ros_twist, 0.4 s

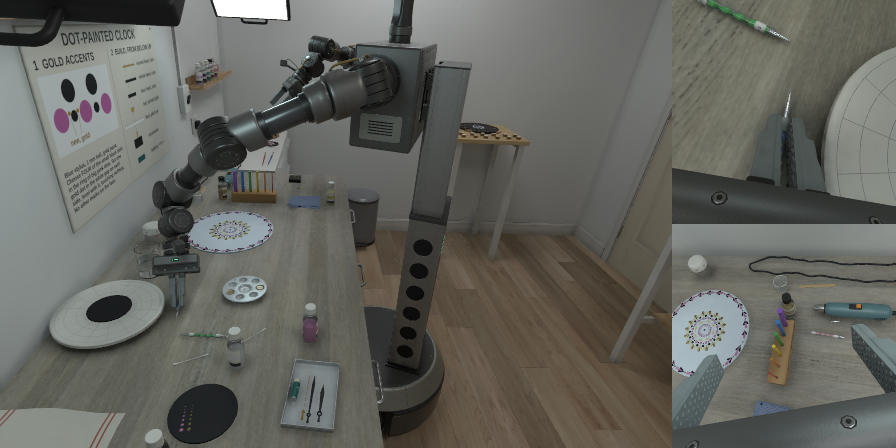R 542 -193 1130, 55 44 -71, 62 -78 0, 110. L 440 597 774, -34 55 -77, 85 53 0, 7. Base. Camera -171 1241 1436, 26 -85 -46, -95 -32 5

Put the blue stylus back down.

right_twist: {linear: {x: 0.000, y: 0.000, z: 0.000}, angular: {x: 0.00, y: 0.00, z: 0.00}}
right_gripper: {position: 0.110}
left_twist: {linear: {x: -0.087, y: -0.087, z: 0.120}, angular: {x: -0.43, y: -0.35, z: 0.07}}
left_gripper: {position: 0.000}
cmd_vel: {linear: {x: 0.000, y: 0.000}, angular: {z: 0.000}}
